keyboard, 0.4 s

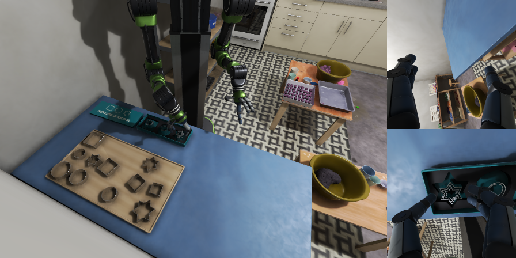R -67 756 608, -1 100 -1, -92 0 39, 60, tips 0 -39 145, 12 39 146, -12 38 147. L 277 671 645, 17 32 -93, -6 95 31, 126, tips 0 75 145, 12 -74 147, -12 -74 147. Base. Camera 1612, 1 77 64, 100 -1 0

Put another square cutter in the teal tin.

R> a24 r15 s83 q2 l1
